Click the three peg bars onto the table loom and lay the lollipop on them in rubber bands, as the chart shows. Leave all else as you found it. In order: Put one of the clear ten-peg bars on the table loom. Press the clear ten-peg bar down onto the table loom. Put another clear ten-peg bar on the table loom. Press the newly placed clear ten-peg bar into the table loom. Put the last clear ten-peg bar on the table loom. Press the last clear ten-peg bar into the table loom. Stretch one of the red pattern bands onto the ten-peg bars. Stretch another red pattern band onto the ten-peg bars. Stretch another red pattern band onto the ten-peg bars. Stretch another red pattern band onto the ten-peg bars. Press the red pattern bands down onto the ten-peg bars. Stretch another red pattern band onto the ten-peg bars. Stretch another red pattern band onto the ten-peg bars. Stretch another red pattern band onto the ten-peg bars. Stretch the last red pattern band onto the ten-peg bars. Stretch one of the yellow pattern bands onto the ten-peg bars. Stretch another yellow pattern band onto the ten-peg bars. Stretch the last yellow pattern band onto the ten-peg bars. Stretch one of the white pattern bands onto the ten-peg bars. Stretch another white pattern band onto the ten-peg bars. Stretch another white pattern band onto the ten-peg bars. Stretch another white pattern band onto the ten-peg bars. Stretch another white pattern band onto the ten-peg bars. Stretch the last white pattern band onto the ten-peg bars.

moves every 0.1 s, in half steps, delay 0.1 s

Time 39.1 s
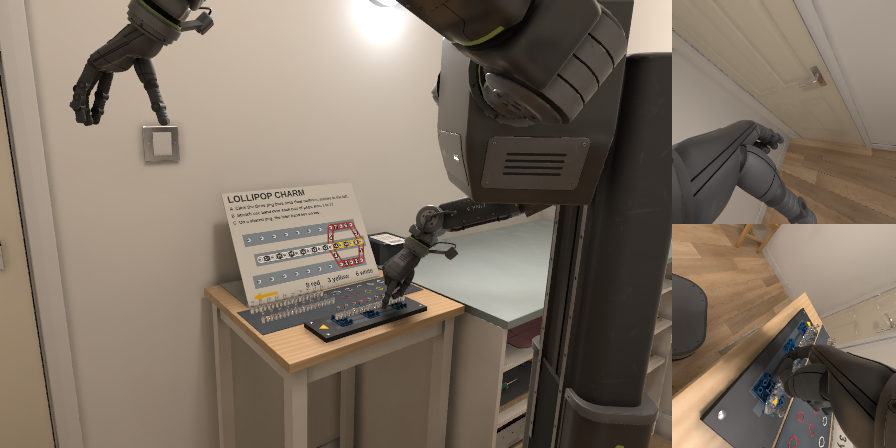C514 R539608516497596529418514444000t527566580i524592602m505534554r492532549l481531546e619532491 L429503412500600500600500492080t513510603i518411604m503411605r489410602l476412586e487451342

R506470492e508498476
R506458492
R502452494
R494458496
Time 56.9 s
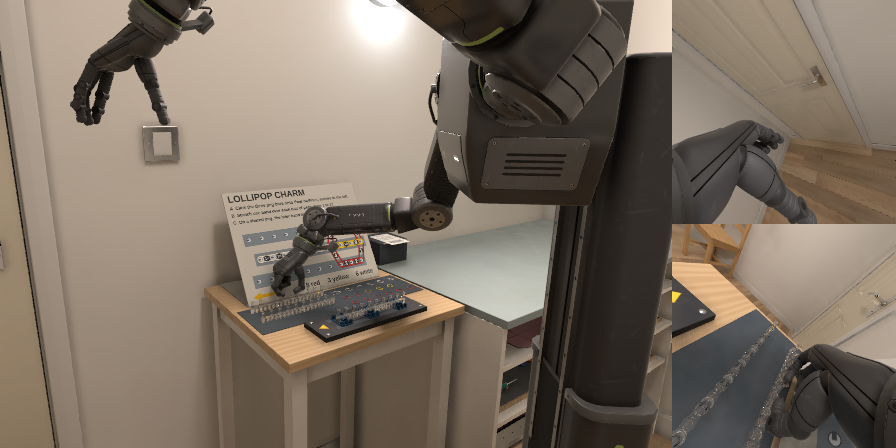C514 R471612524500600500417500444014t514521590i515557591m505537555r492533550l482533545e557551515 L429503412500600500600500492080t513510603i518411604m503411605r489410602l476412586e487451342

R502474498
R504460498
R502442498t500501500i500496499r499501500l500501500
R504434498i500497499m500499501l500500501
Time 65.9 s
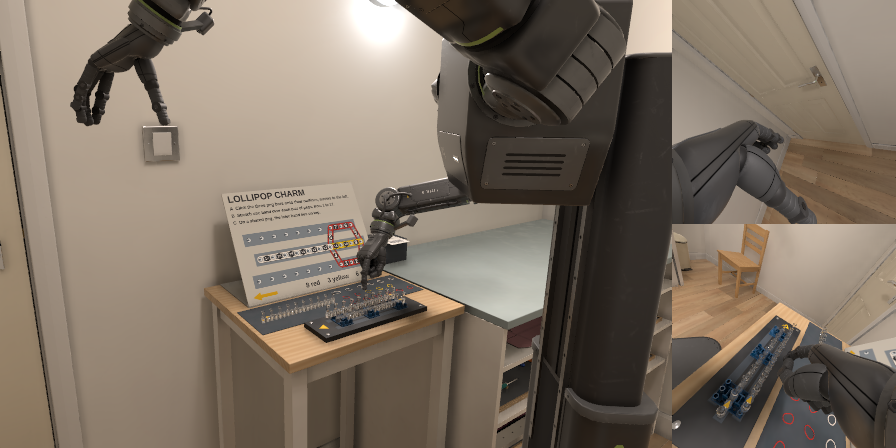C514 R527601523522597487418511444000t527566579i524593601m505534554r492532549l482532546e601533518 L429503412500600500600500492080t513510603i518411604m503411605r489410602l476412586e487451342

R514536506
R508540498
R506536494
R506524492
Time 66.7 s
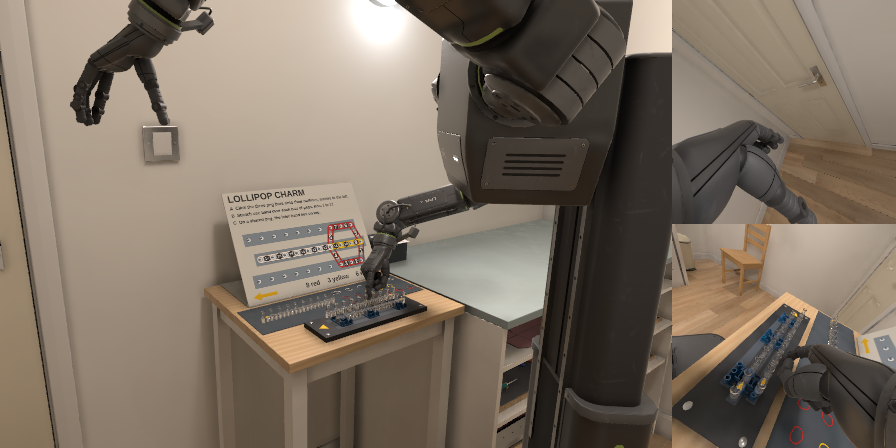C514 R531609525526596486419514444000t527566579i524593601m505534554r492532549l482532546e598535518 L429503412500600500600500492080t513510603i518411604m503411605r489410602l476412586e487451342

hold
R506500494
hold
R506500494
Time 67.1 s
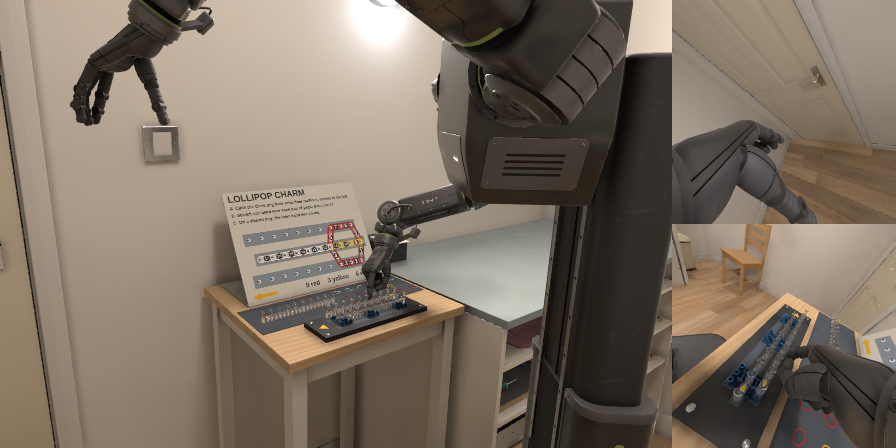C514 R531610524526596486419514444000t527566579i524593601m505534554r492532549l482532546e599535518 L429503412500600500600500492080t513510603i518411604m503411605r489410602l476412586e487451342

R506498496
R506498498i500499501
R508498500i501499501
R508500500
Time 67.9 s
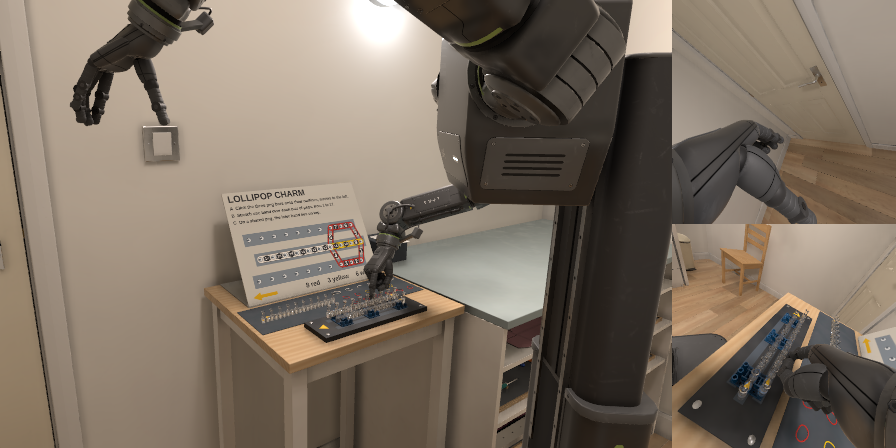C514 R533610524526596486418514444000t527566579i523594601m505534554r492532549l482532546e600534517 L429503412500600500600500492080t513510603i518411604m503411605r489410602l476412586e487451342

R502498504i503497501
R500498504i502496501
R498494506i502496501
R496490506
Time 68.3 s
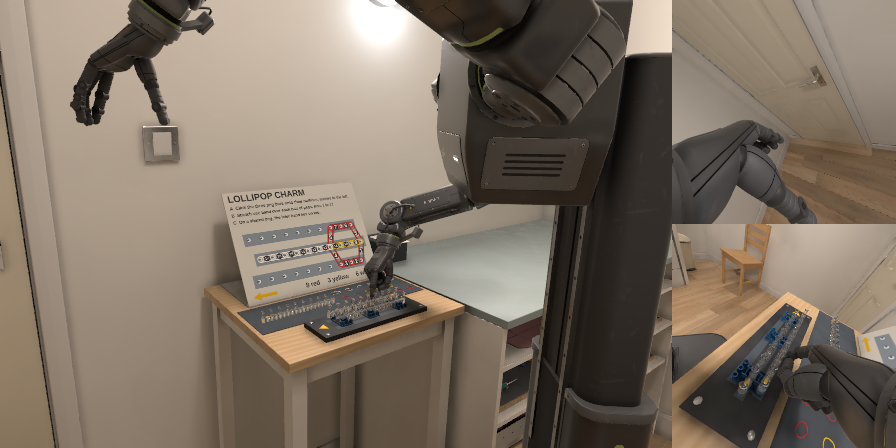C514 R533610525526596486419514444000t527566579i525592602m505534554r492532549l482532546e600534518 L429503412500600500600500492080t513510603i518411604m503411605r489410602l476412586e487451342

R496478506
R496462506i499502500
R496452502502500502500
R496452498506500504500
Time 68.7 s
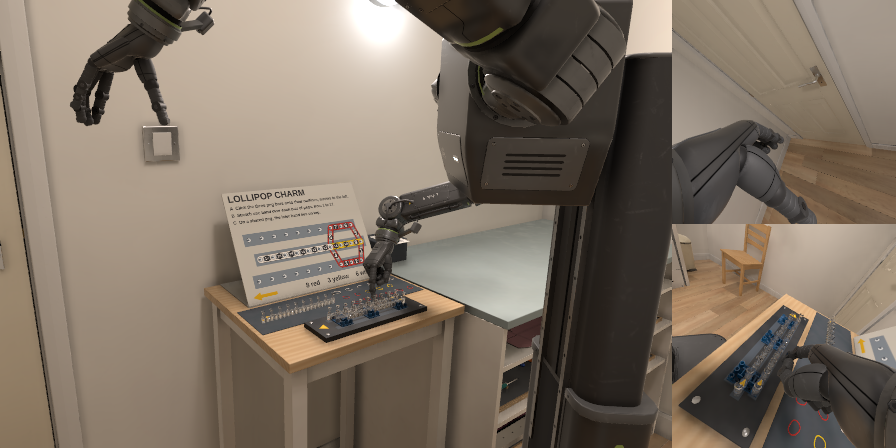C514 R532606527526596487419514444000t527566579i525591602m505534554r492532549l482532546e600533519 L429503412500600500600500492080t513510603i518411604m503411605r489410602l476412586e487451342

R496462490512498510500
R494474480520496516500e530498472
R492482470530494522500e537508453
R489486464536494523500e541510443
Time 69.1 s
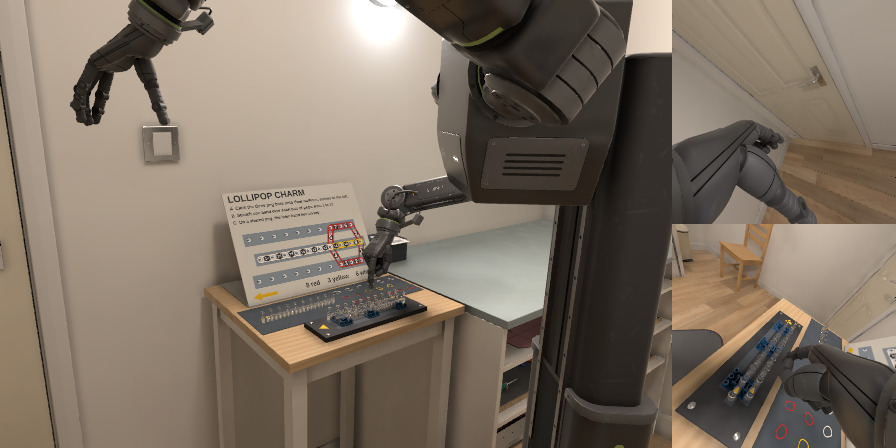C514 R531600525520598495419514444000t527566579i525592602m505534554r492532549l482532546e603531518 L429503412500600500600500492080t513510603i518411604m503411605r489410602l476412586e487451342

R489488462538494525500
R489490464536494525500
R489492466532494523500
R492492472526494522500
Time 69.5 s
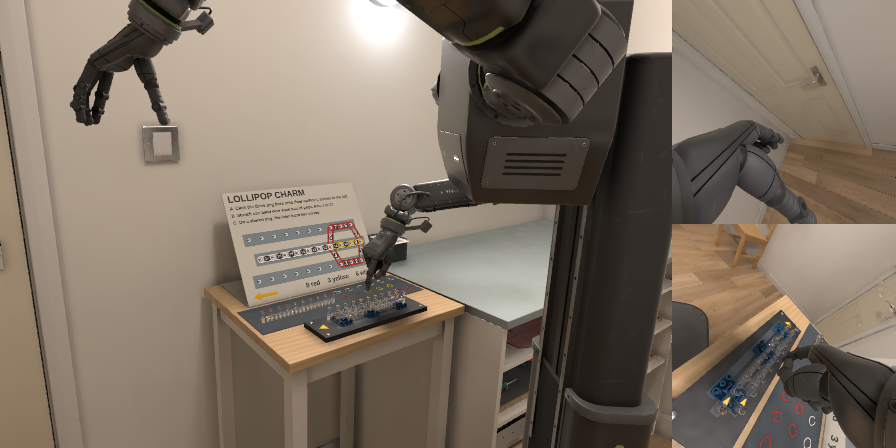C514 R528598520506598516419514444000t527566579i525592602m505534554r492532549l482532546e610532508 L429503412500600500600500492080t513510603i518411604m503411605r489410602l476412586e487451342

R494494478520496516500
R498496486514498512500
R498498490510498506500
hold
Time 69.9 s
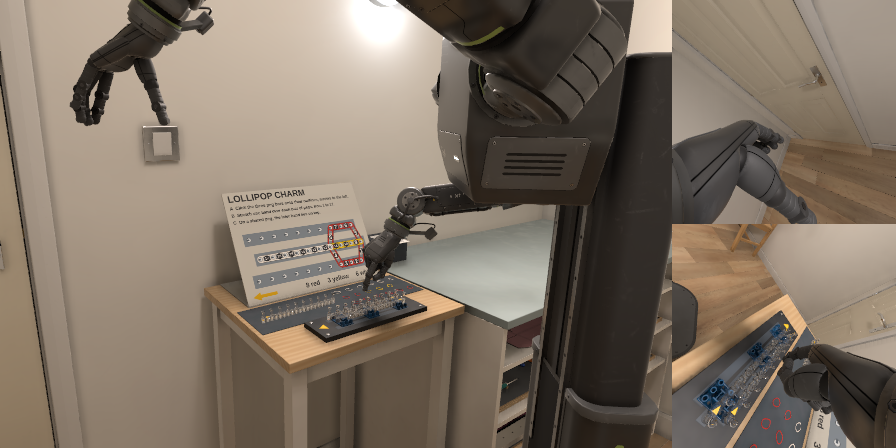C514 R527597517497596527418514444000t527566579i525592602m505534554r492532549l482532546e614533501 L429503412500600500600500492080t513510603i518411604m503411605r489410602l476412586e487451342

hold
hold
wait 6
R502502498496502498500
R502504500492502496500
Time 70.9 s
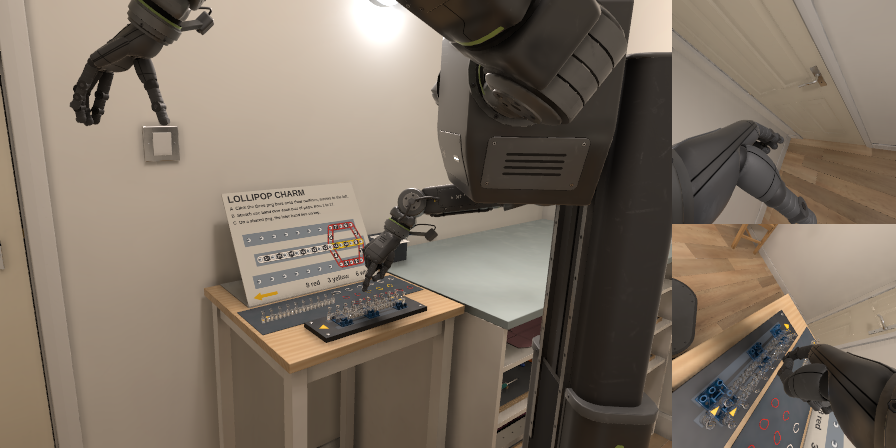C514 R526597517497596529419514443000t527566579i525592602m505534554r492532549l482532546e614533500 L429503412500600500600500492080t513510603i518411604m503411605r489410602l476412586e487451342

R500510500486502490500
R500514502480504486500
R500516502476504484500
R500516504476504484500
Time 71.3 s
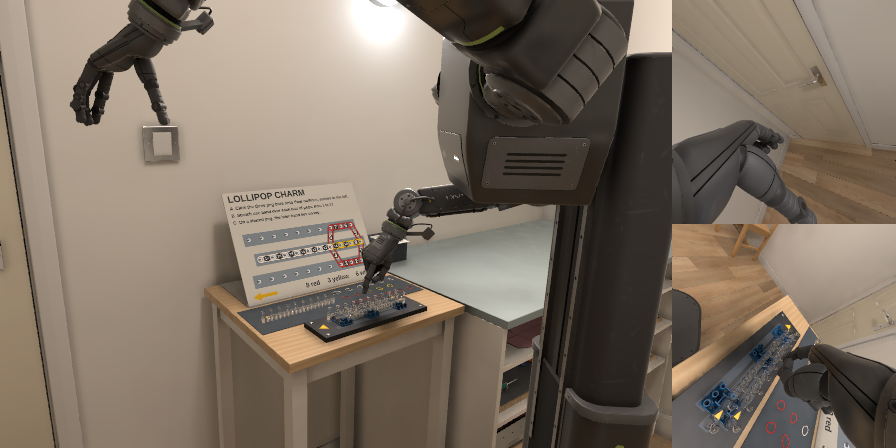C514 R527599517502598521419514444000t527566579i525592602m505534554r492532549l482532546e612534503 L429503412500600500600500492080t513510603i518411604m503411605r489410602l476412586e487451342

R500512502480504486500
R500510502484504490500
R500510500490502494500
R502514498
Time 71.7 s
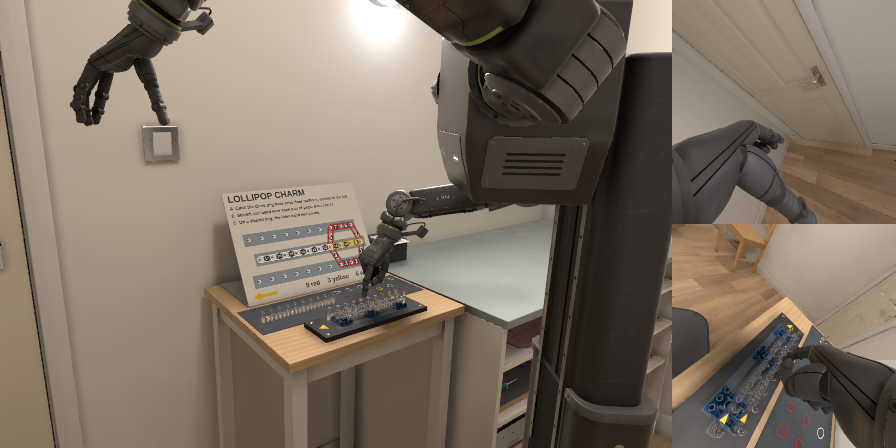C514 R527602517510599509418514444000t527566579i525592602m505534554r492532549l482532546e608535508 L429503412500600500600500492080t513510603i518411604m503411605r489410602l476412586e487451342

R502518498498500498500
R502522498
R502520498
R502518500
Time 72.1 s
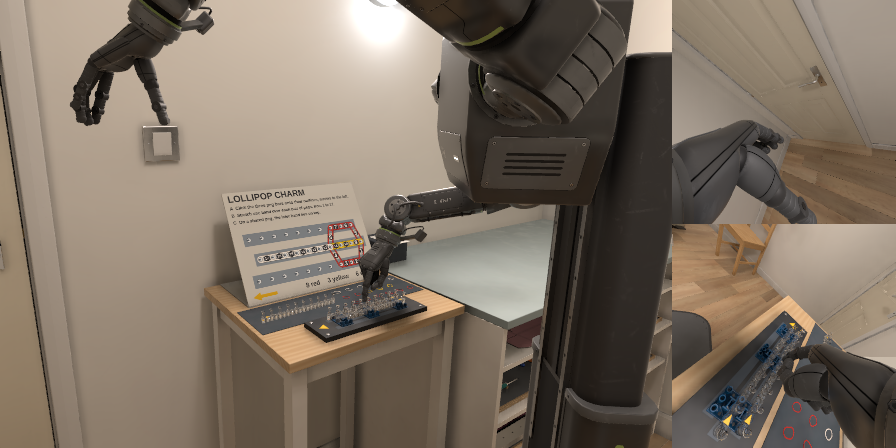C514 R527605517511599507418514444000t527566579i525592602m505534554r492532549l482532546e606536508 L429503412500600500600500492080t513510603i518411604m503411605r489410602l476412586e487451342

R502512498
hold
hold
hold
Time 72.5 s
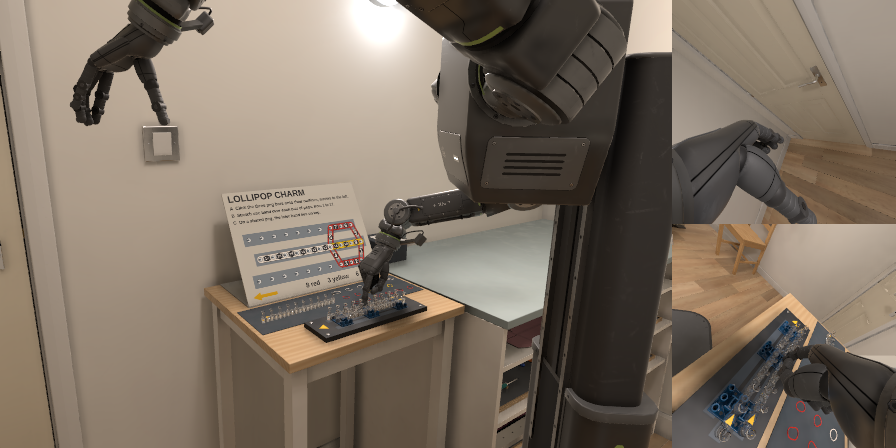C514 R527607517511599507418514444000t527566579i525592602m505534554r492532549l482532546e606537508 L429503412500600500600500492080t513510603i518411604m503411605r489410602l476412586e487451342

R502504500i500501499
R502510500
R502516500i499500500
R502520498
R502524498
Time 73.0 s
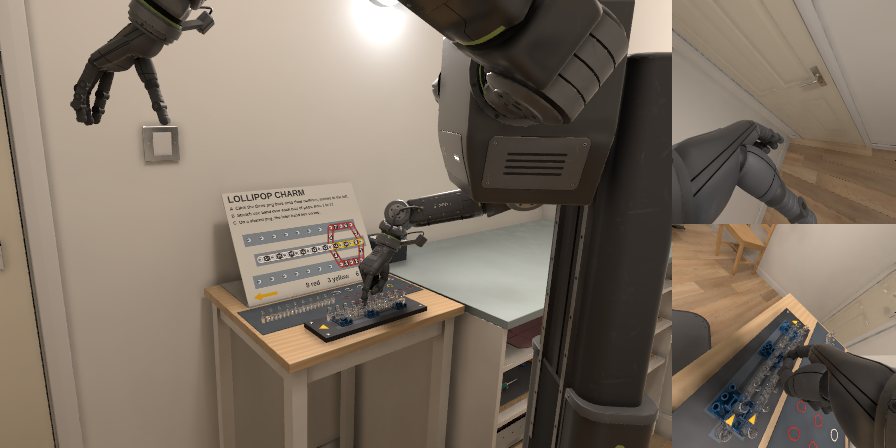C514 R527608517510599507418512444000t527566579i525593601m505534554r492532549l482532546e606538507 L429503412500600500600500492080t513510603i518411604m503411605r489410602l476412586e487451342

R500526498
R500526500
hold
hold
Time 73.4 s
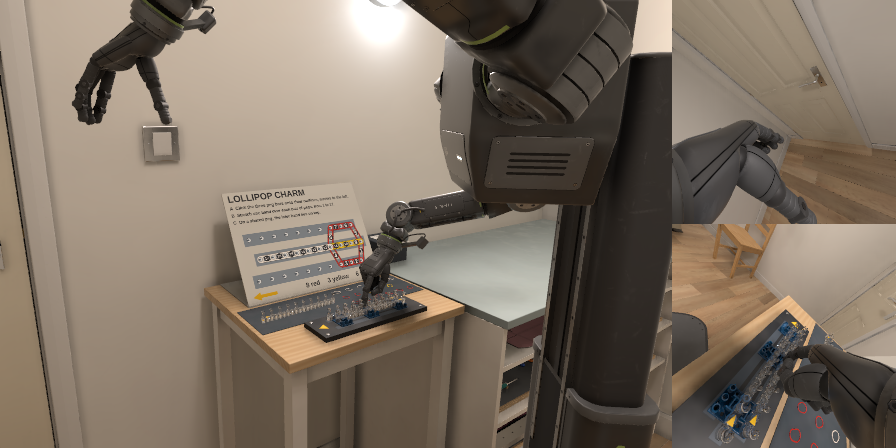C514 R527608517508600505418509443000t527566579i524593602m505534554r492532549l482532546e605538507 L430502412500600500600500492080t513510603i518411604m503411605r489410602l476412586e487451342

Ri499499500
hold
hold
R500514498e496500506
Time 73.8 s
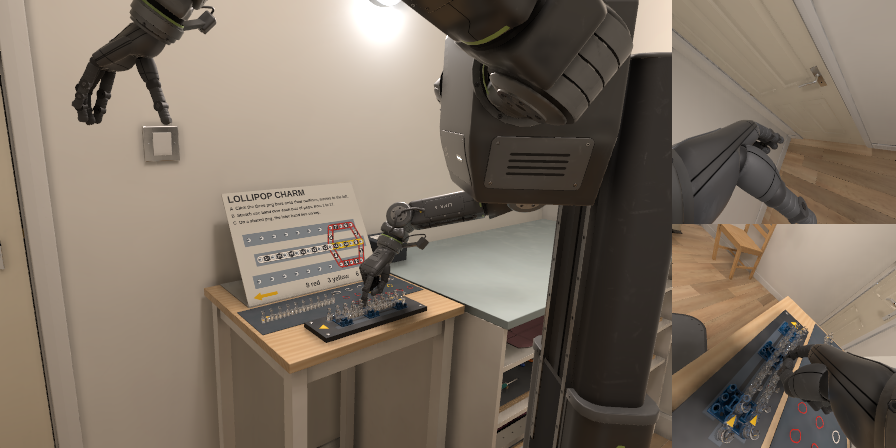C514 R527609517507600504418508443000t527566579i524593601m505534554r492532549l482532546e605538507 L430502412500600500600500492080t513510603i518411604m503411605r489410602l476412586e487451342

R502506500i499500501
R500496500
R500488500
R500482500i500499501
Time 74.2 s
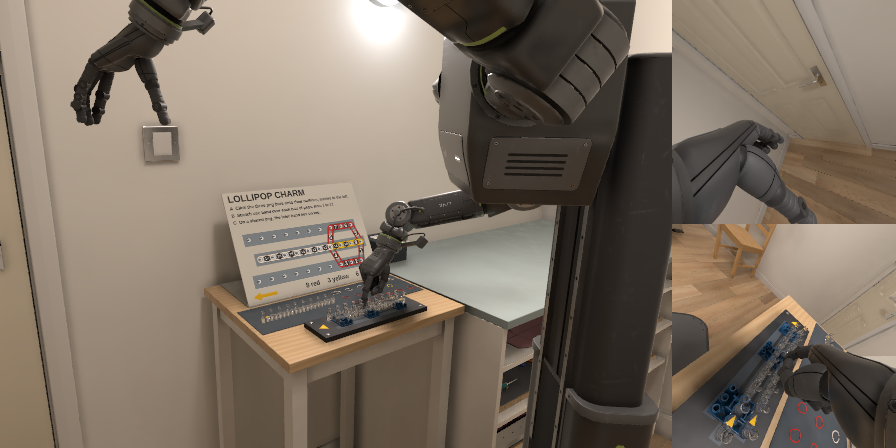C514 R526608517509599505418511443000t527566579i524593602m505534554r492532549l482532546e606537508 L429503412500600500600500492080t513510603i518411604m503411605r489410602l476412586e487452342

R502474498
R504464498
R504458498
R502462500i500501499
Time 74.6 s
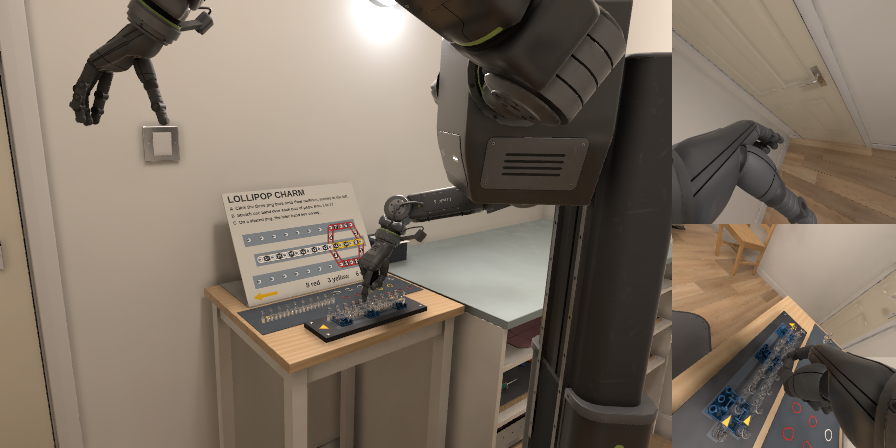C514 R526605517511599507418513444000t527566579i524592603m505534554r492532549l482532546e606536508 L429503412500600500600500492080t513510603i518411604m503411605r489410602l476412586e487451342

R500472500
hold
R502492498
hold
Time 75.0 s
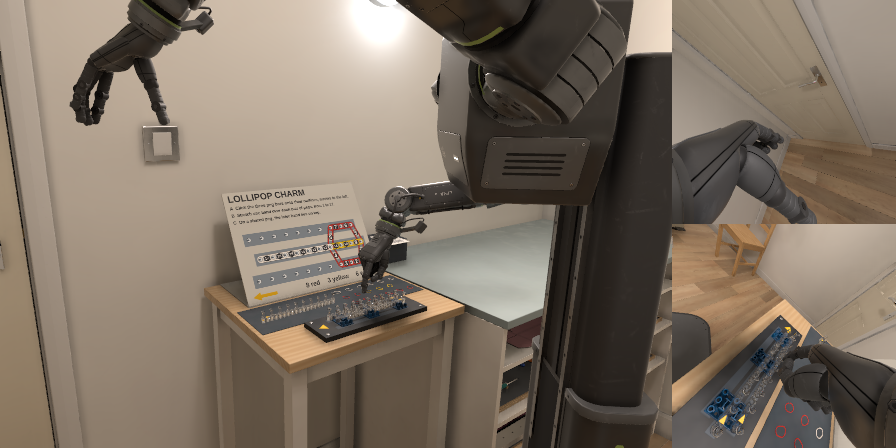C514 R526599517511599508418514444000t527566579i524592602m505534554r492532549l482532546e608534509 L429503412500600500600500492080t513510603i518411604m503411605r489410602l476412586e487451342

hold
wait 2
Rt500498502
Rt499486514i497499501m500500501
Rt495463525i493498502m500501504r500500501
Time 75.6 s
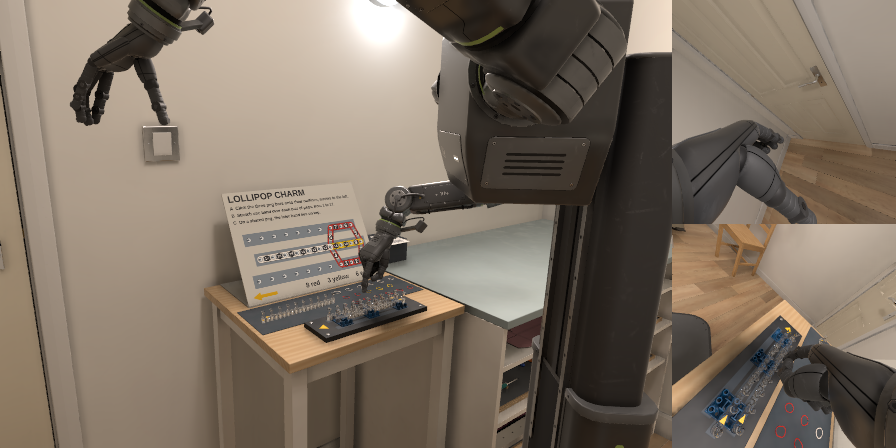C514 R527599517511599507418514444000t527565580i524593602m505534554r492532549l482532546e608534509 L429503412500600500600500492080t513510603i518411604m503411605r489410602l476412586e487451342

Rt490441524i491497502m501501505r500500503l500500501
Rt488441513i492497501m501502507r500502505l500500503
Rt489454501m500502505l501500502
Rt493474496r500502503l500501503
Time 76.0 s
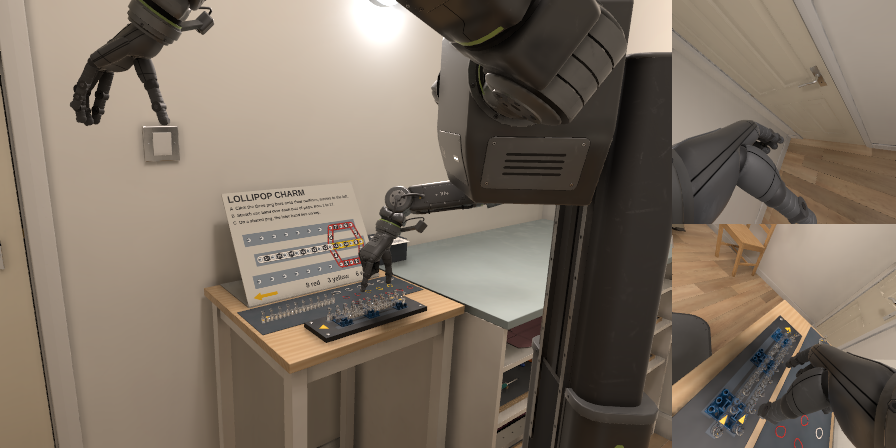C514 R527599517511599507418514444043t518507607i514590604m505535560r492533553l482532548e608534509 L429503412500600500600500492080t513510603i518411604m503411605r489410602l476412586e487451342

hold
Rl500501501
Rt500501500i500498501
R500500498500494500500t500509500i499489499
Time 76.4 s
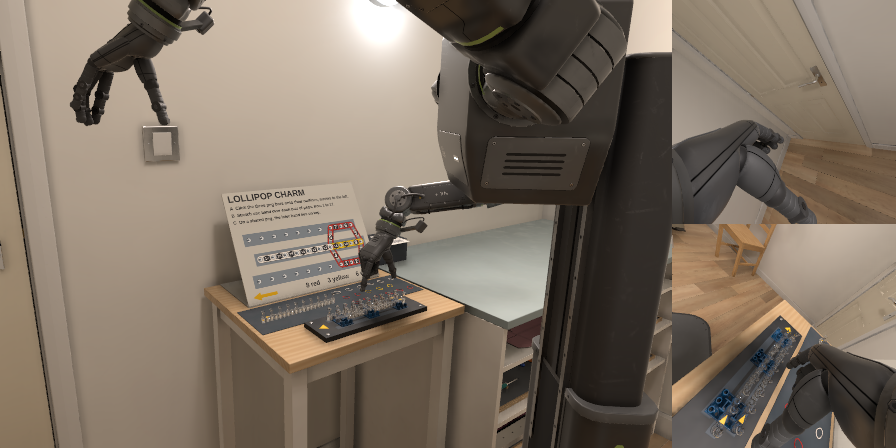C514 R527599517511599507418514444061t513490603i513589603m505536562r492534555l482533550e608534509 L429503412500600500600500492080t513510603i518411604m503411605r489410602l476412586e487451342

R496500498500488500500t500513495i499482490
R486500496498472500500t500516489
R476498496496452502500t500512487i500490488
R468498495494434502500t500511491i501491495
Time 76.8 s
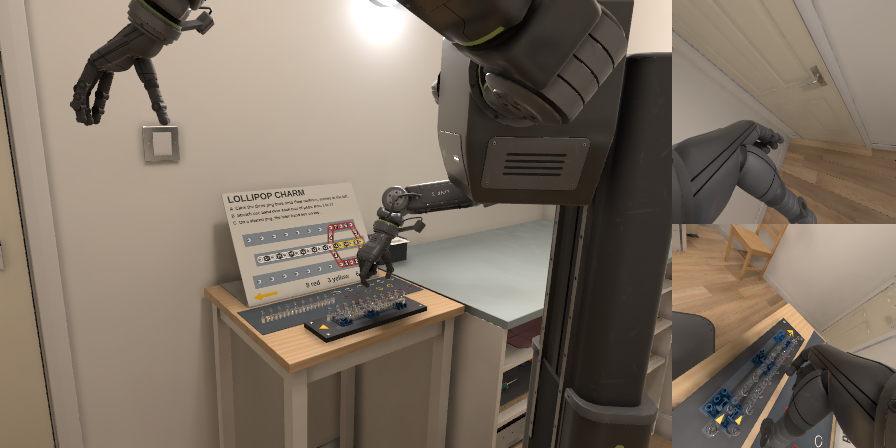C514 R525599517511599508424513436036t513505597i512571595m505536562r492534555l482533550e606534511 L429503412500600500600500492080t513510603i518411604m503411605r489410602l476412586e487451342

R462498495492422502500t500502499i500499499e419478589
R458498493492418502500t500503500i501496499m500500499r499500499l500500499e404466600
R458496493492416502500t500502499i500497499m500500501r499500501l500500501e388450604
R458496495492414502500t500500499i500498499e377442596
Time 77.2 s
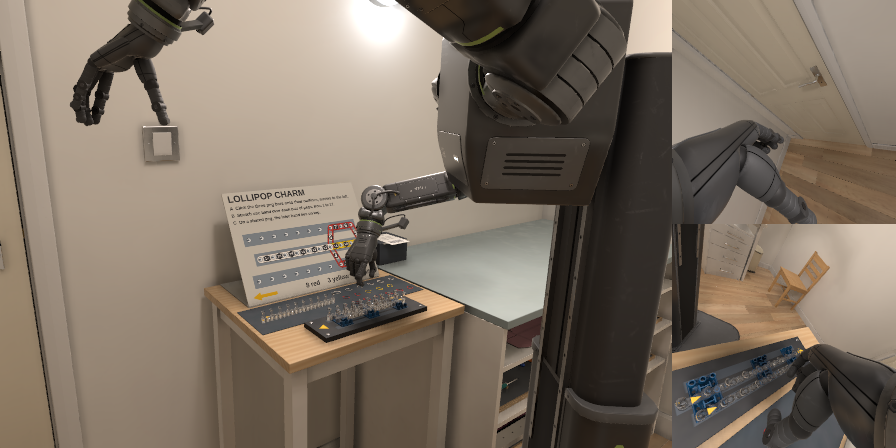C514 R518599516506600508459509409027t513511592i513566592m505536562r492534555l482533549e594531525 L429503412500600500600500492080t513510603i518411604m503411605r489410602l476412586e487451342

R458496495492414500500t500502498i501495499m500500499r500500499l500500499e369446580
R458498497492414500500t500501499i500499500m501500500r501500500l501500500e371462556
R460496497492416500500t500502499i500498500e380484532
R460496497492416502500t500505499i500497499m500500498r500500499l500500499e390502512
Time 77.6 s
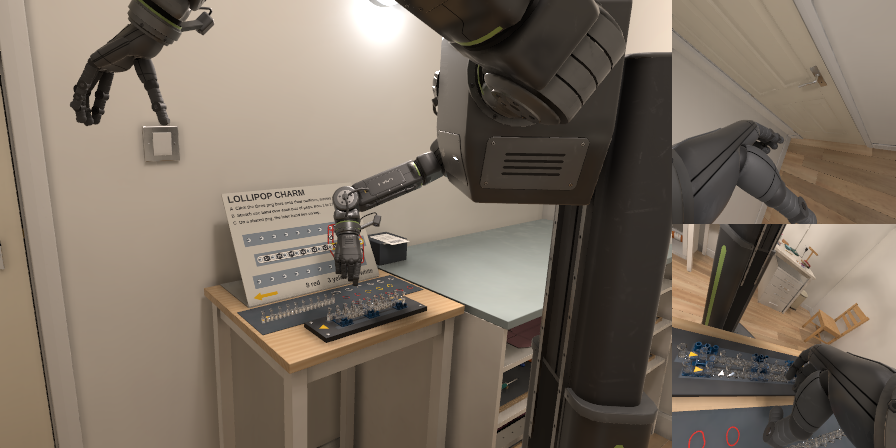C514 R511600514503600505507505400023t513513590i514562591m505536562r492534555l482533550e574523538 L429503412500600500600500492080t513510603i518411604m503411605r489410602l476412586e487451342

R458496495492414502500t501500500i500500501m499500500r500500501l500500501e390500506
R456498493494414502500t500502500i500498500m500500499r499500499l500500499e378482506
R456498493494416500500t501500501i500503501m500500502r500500501l500500501e368460506
R458498495496416500500i500502500m500500501e366446500
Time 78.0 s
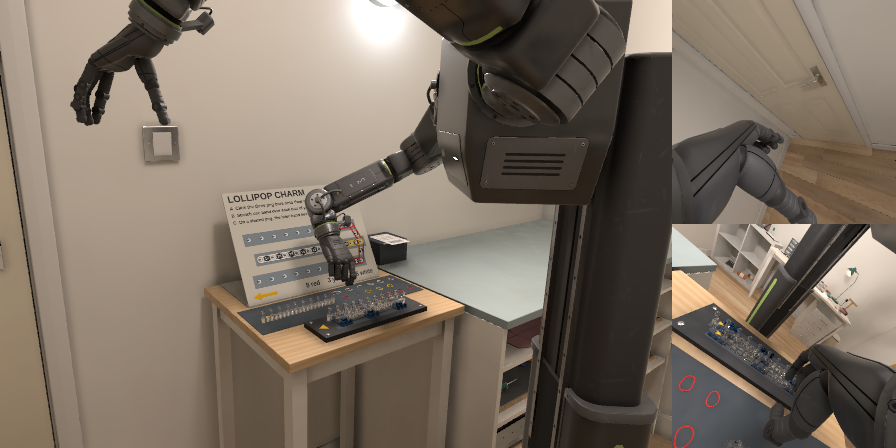C514 R503600513500600501554501416020t513516590i514560591m505536561r492534555l482533550e555522540 L429503412500600500600500492080t513510603i518411604m503411605r489410602l476412586e487451342

R460496497498416500500e366444490
R460496497500414500500e372446478
R458496497502414500500e377450468
R456496497502414500500e385456458
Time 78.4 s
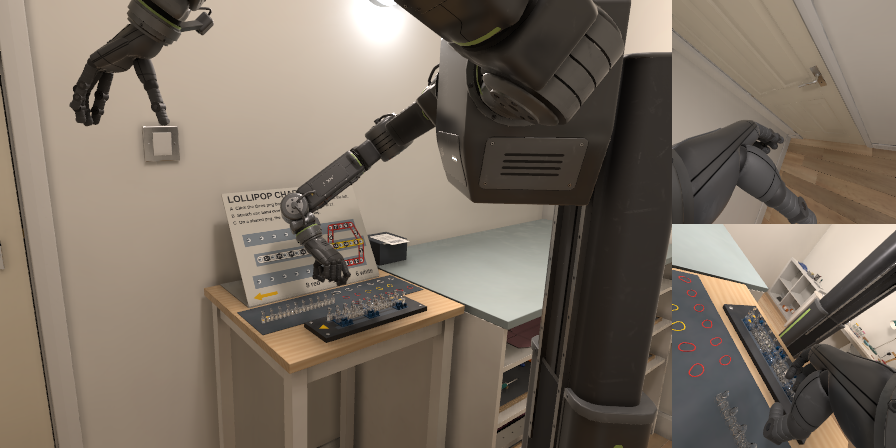C514 R496600512500600499587499451021t514516591i514563591m505536562r492534555l482533550e533514540 L429503412500600500600500492080t513510603i518411604m503411605r489410602l476412586e487451342

R456498497504414500500e395462452
R456498495502414500500e403464448
R456500493502412500500e407464441
R458498491502414500500e417464441
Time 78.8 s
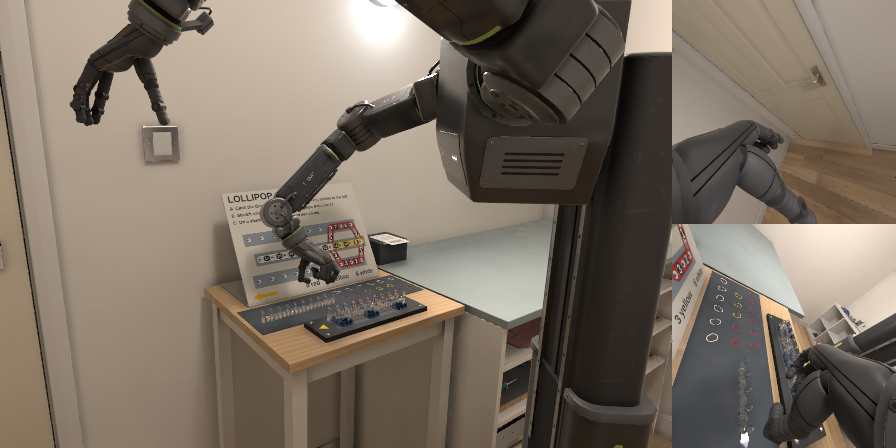C514 R489600512500600499600500499021t514516591i514563591m505536562r492534555l482533550e516507533 L429503412500600500600500492080t513510603i518411604m503411605r489410602l476412586e487451342

R460498491502418500500e431470445
R466498493502428500500
R472500492500440500500
R478500494500454500500
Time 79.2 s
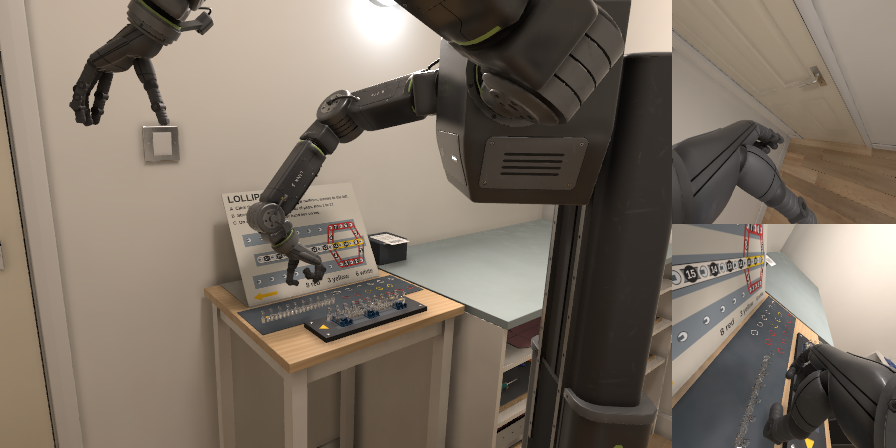C514 R482600511500600500590500543021t514516591i514563591m505536562r492534555l482533550e504502524 L429503412500600500600500492080t513510603i518411604m503411605r489410602l476412586e487451342

R484500496500468500500
R492500498500480500500
hold
hold
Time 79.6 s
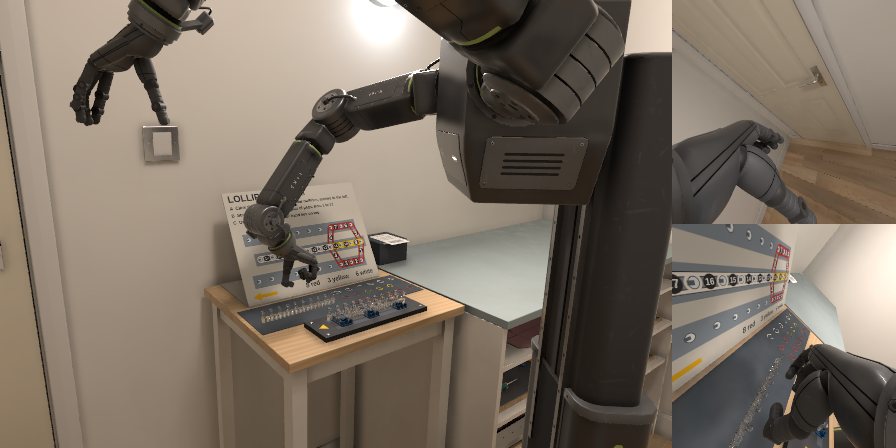C514 R479600510501600499581500559021t514516591i514563591m505536562r492534555l482533550e502501522 L429503412500600500600500492080t513510603i518411604m503411605r489410602l476412586e487451342

R502498498
hold
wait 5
R502510498
R502522498502498502500
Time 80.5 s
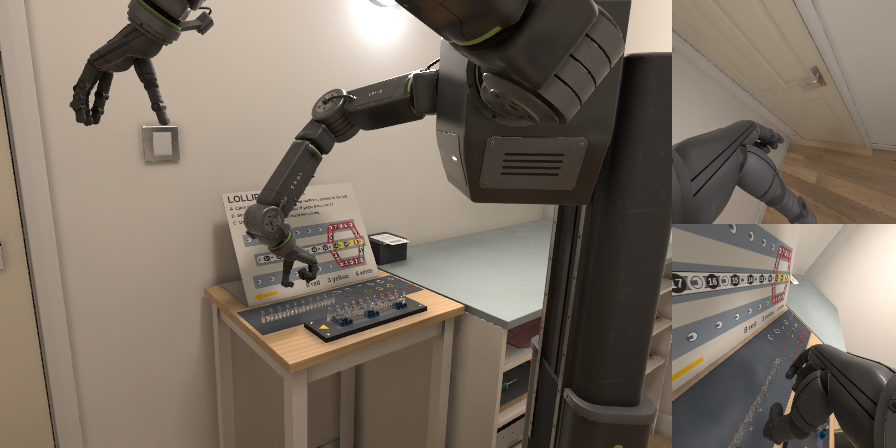C514 R479600510501600499580500559021t514516591i514563591m505536562r492534555l482533550e502501521 L429503412500600500600500492080t513510603i518411604m503411605r489410602l476412586e487451342

R504536498
R504544500
R504544500
R502538500
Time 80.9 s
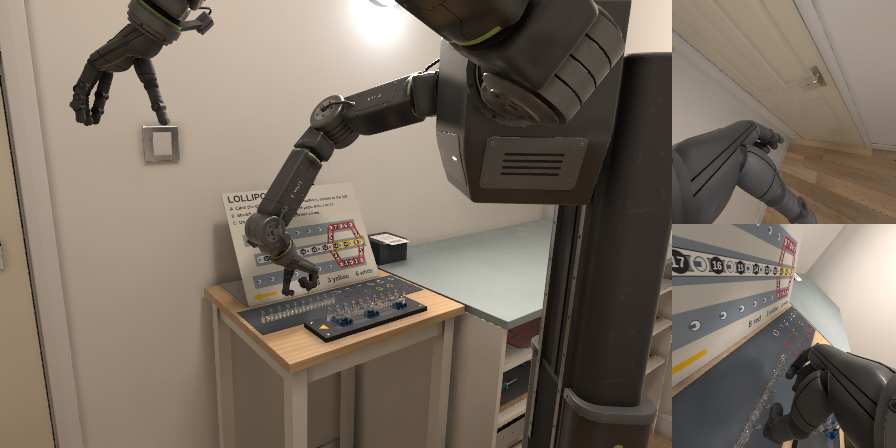C514 R479606510500600500580500560021t514516591i514563591m505536562r492534555l482533550e501505519 L429503412500600500600500492080t513510603i518411604m503411605r489410602l476412586e487451342

R502528500
R502520500
R502510498
R502504498
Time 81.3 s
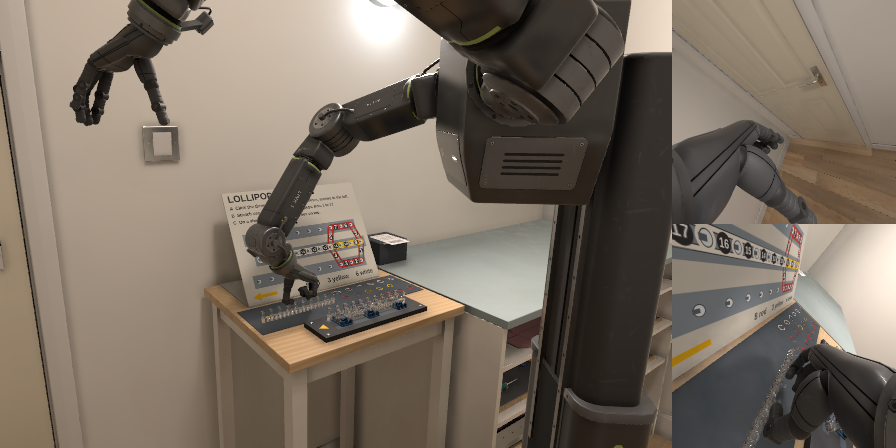C514 R479611510500600500580500560021t514516591i514563591m505536562r492534555l482533550e500509517 L429503412500600500600500492080t513510603i518411604m503411605r489410602l476412586e487451342

hold
hold
Rt499499500
Rt500505500i500495501
hold
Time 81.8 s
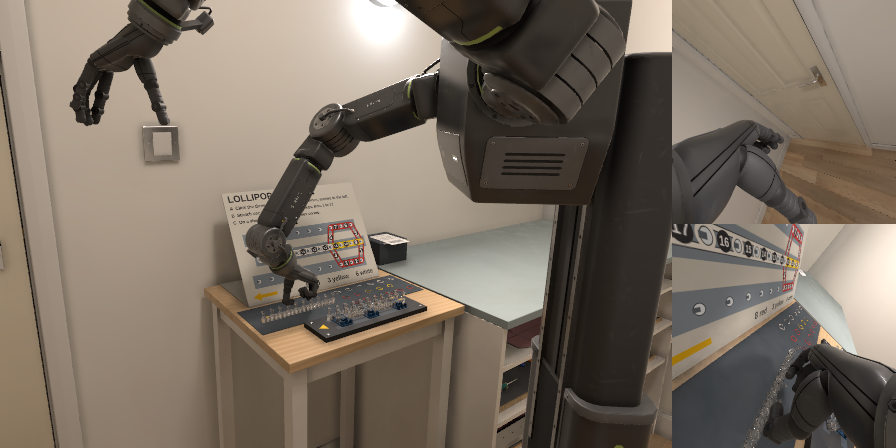C514 R479611510500600500580500560020t514516590i514562591m505536562r492534555l482533550e500509517 L429503412500600500600500492080t513510603i518411604m503411605r489410602l476412586e487451342

hold
Rt500501500i501495500
Rt499497500i500498499
Rt500500499i501497498m500500499r500500499l500500499
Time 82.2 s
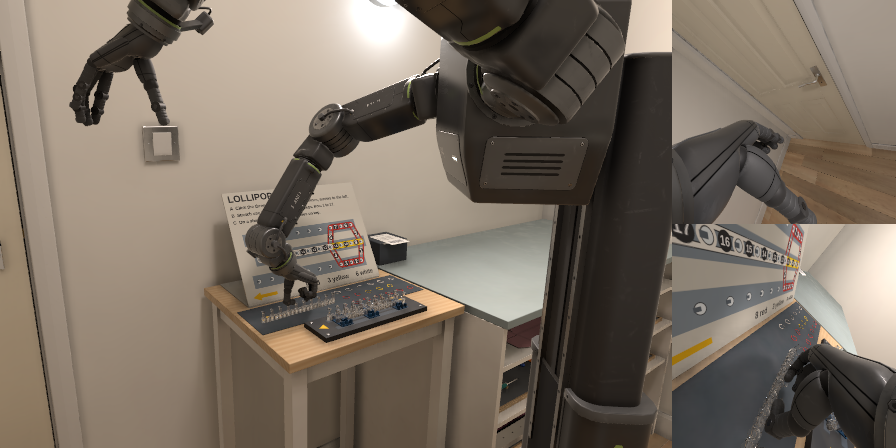C514 R479612510500600500580500560015t514520591i514558592m505536562r492534555l482533550e500509517 L429503412500600500600500492080t513510603i518411604m503411605r489410602l476412586e487451342

Rt500503499i501496498m500500497r500500497l501500498
hold
Rt500504499m500500497l501500498
Ri500495499m500500497r500500498l500500498
